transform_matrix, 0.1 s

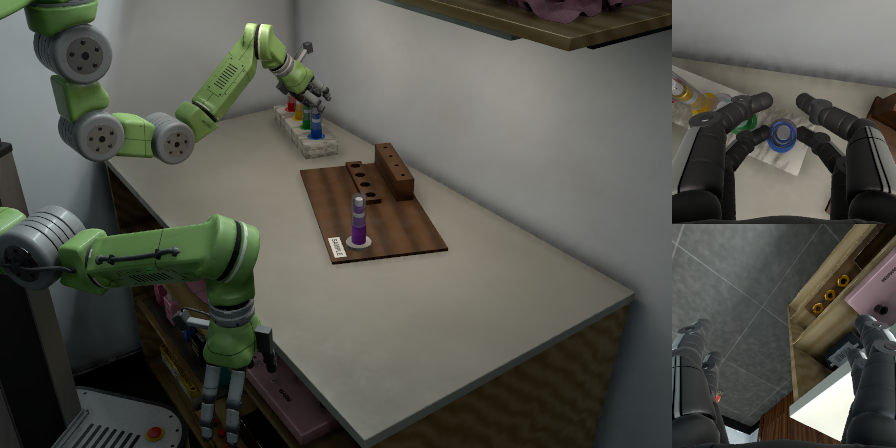R 580 -236 841, 0 0 -100, 0 100 0, 126, tips 18 -74 147, 18 74 147, -18 74 147, -18 -74 147. L 404 700 937, 37 57 -73, 84 -54 0, 20, tips 18 18 146, 18 -18 146, -18 -20 147, -18 19 146. Base. Camera 920 -890 1556, -25 83 -51, 96 28 -1
right matrix: -1.000 0.000 -0.001 0.580 0.000 1.000 -0.001 -0.236 0.001 -0.001 -1.000 0.841; gripper: 0.126; thumb: 0.018 -0.074 0.147; index: 0.018 0.074 0.147; middle: -0.018 0.074 0.147; ring: -0.018 -0.074 0.147
left matrix: 0.391 0.843 0.369 0.404 0.618 -0.538 0.574 0.700 0.682 0.003 -0.731 0.937; gripper: 0.020; thumb: 0.018 0.018 0.146; index: 0.018 -0.018 0.146; middle: -0.018 -0.020 0.147; ring: -0.018 0.019 0.146
base: 0.000 0.000 0.000

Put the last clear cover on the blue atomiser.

right matrix: -1.000 0.000 -0.001 0.581 0.000 1.000 0.000 -0.235 0.001 0.000 -1.000 0.841
left matrix: 0.391 0.843 0.369 0.404 0.618 -0.538 0.573 0.700 0.682 0.004 -0.732 0.936; gripper: 0.033; thumb: 0.018 0.026 0.146; index: 0.018 -0.026 0.146; middle: -0.018 -0.011 0.142; ring: -0.018 0.013 0.142
